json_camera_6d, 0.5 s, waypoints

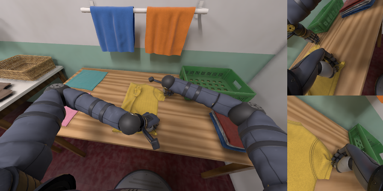R 159 -7 696, 1 68 73, 43 -66 62, 0, tips 16 42 123, 21 56 125, 4 56 124, -12 52 122, -27 54 109. L 44 180 509, 3 68 73, -71 53 -46, 0, tips 16 -42 122, 21 -56 124, 4 -56 124, -13 -53 122, -28 -55 109. Base. Head 8 45. Camera 502, 0 -71 -71
{"right": {"position": [0.159, -0.007, 0.696], "rotation": [-0.903, -0.306, 0.300, 0.429, -0.661, 0.615], "gripper": 0.000, "thumb": [0.016, 0.042, 0.123], "index": [0.021, 0.056, 0.125], "middle": [0.004, 0.056, 0.124], "ring": [-0.012, 0.052, 0.122], "little": [-0.027, 0.054, 0.109]}, "left": {"position": [0.044, 0.180, 0.509], "rotation": [0.700, 0.508, -0.502, -0.713, 0.529, -0.460], "gripper": 0.000, "thumb": [0.016, -0.042, 0.122], "index": [0.021, -0.056, 0.124], "middle": [0.004, -0.056, 0.124], "ring": [-0.013, -0.053, 0.122], "little": [-0.028, -0.055, 0.109]}, "base": [0.000, 0.000, 0.000], "head": [0.138, 0.784]}

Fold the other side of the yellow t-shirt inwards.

{"right": {"position": [0.136, -0.046, 0.665], "rotation": [-0.932, -0.223, 0.285, 0.358, -0.682, 0.638], "gripper": 0.000, "thumb": [0.016, 0.051, 0.120], "index": [0.021, 0.051, 0.123], "middle": [0.004, 0.053, 0.124], "ring": [-0.012, 0.052, 0.122], "little": [-0.027, 0.054, 0.109]}, "left": {"position": [0.031, 0.164, 0.496], "rotation": [0.712, 0.463, -0.528, -0.700, 0.528, -0.481], "gripper": 0.000, "thumb": [0.016, -0.048, 0.120], "index": [0.021, -0.051, 0.123], "middle": [0.004, -0.054, 0.124], "ring": [-0.013, -0.053, 0.122], "little": [-0.028, -0.056, 0.109]}, "base": [0.000, 0.000, 0.000], "head": [0.138, 0.784]}
